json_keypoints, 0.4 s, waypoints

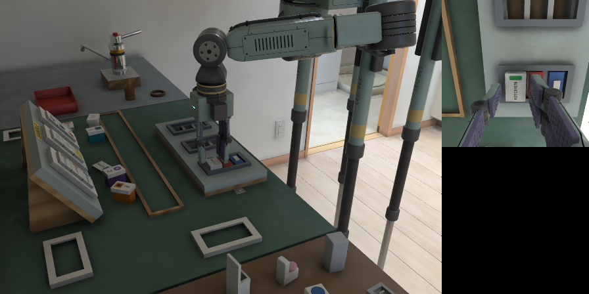R 589 188 71, 0 0 -100, -100 1 0, 39. Base. Camera 946 974 540, -38 -80 -47, -90 43 0
{"arm": {"points": [589.2, 188.1, 191.0, 618.7, 187.8, 71.1, 559.9, 188.6, 71.0]}, "base": [0.0, 0.0, 0.000]}

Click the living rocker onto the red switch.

{"arm": {"points": [631.4, 116.7, 214.8, 662.4, 108.3, 94.9, 600.9, 125.1, 94.8]}, "base": [0.1, 0.0, 0.000]}
